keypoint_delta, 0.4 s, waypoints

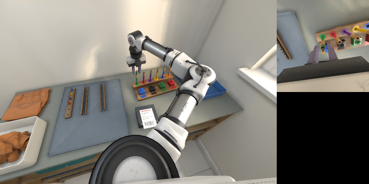R -12 476 557, 1 100 1, 94 -1 34, 28. Base. Camera 1463, 0 78 63, 100 0 0

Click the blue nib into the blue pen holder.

R455449495499500499494500510 B500500500
